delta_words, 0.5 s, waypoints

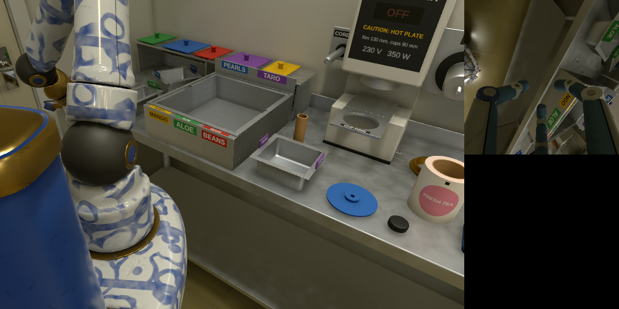R -332 452 793, 28 81 51, 52 -58 63, 47, tips 0 -31 146, 27 16 146, -27 16 147. Base. Camera 1425, 3 56 83, 100 -5 0

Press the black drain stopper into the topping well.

R left 82 down 119 away 15 tipnear 3 ccw 25 tipright 23 open 1t500500500i500500500m500500500 B500500500
